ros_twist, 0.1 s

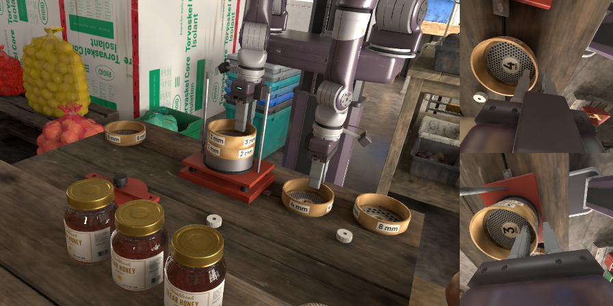R 348 -81 900, 0 -1 -100, -100 1 0, 28. L 330 133 803, -1 1 -100, -100 -1 1, 28. Base. Camera 1164 325 1241, -80 -43 -42, -51 86 9

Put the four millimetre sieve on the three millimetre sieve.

right_twist: {linear: {x: 0.000, y: 0.000, z: 0.000}, angular: {x: 0.00, y: 0.00, z: 0.00}}
right_gripper: {position: 0.028}
left_twist: {linear: {x: 0.002, y: -0.004, z: -0.027}, angular: {x: 0.00, y: 0.00, z: 0.00}}
left_gripper: {position: 0.028}
cmd_vel: {linear: {x: 0.000, y: 0.000}, angular: {z: 0.00}}
